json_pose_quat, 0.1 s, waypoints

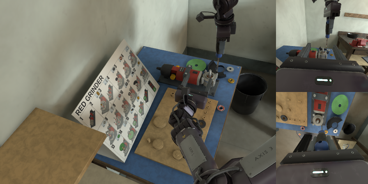R 369 -225 222, -7 -2 -100, 24 -97 1, 33. L 412 -54 192, 0 -100 1, -100 0 0, 75. Base. Camera 268 607 898, 36 -55 -75, -90 -43 -12
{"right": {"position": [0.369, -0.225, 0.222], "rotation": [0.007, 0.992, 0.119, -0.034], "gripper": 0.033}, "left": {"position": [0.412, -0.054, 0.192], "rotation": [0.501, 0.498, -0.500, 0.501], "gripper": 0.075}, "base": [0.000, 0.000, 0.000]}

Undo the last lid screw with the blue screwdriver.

{"right": {"position": [0.369, -0.225, 0.218], "rotation": [0.015, 0.883, 0.469, -0.031], "gripper": 0.000}, "left": {"rotation": [0.500, 0.499, -0.502, 0.499]}, "base": [0.001, 0.000, 0.000]}
